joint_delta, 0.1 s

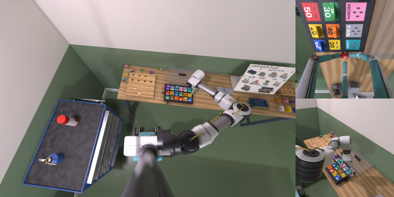R joints 79 69 -100 106 69 -84 79, 502 -496 62, -4 -27 -96, 79 -59 14, 28, tips 0 -22 199, 19 12 199, -15 9 198. Torso joints 452. Base. Camera 35 -12 1095, 36 0 -93, -1 -100 -1

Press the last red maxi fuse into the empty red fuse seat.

R509518510517512502471485t500503499i497496499m500500500
